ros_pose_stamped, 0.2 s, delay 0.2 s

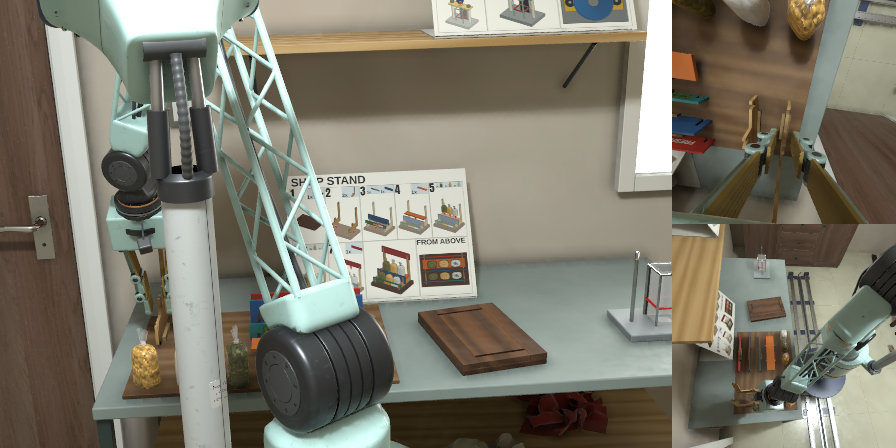R 680 -87 93, 27 -20 -94, 59 81 0, 28. Base. Camera -755 611 743, 74 -60 -31, -64 -77 -3
pose: {position: {x: 0.6797, y: -0.0872, z: 0.0930}, orientation: {x: 0.303, y: 0.937, z: -0.054, w: 0.164}}
gripper: {position: 0.0281}
base: {forward: 0.0000, left: 0.0000, turn_left: 0.000}

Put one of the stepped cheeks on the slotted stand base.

pose: {position: {x: 0.6827, y: -0.0888, z: 0.0683}, orientation: {x: 0.302, y: 0.937, z: -0.054, w: 0.165}}
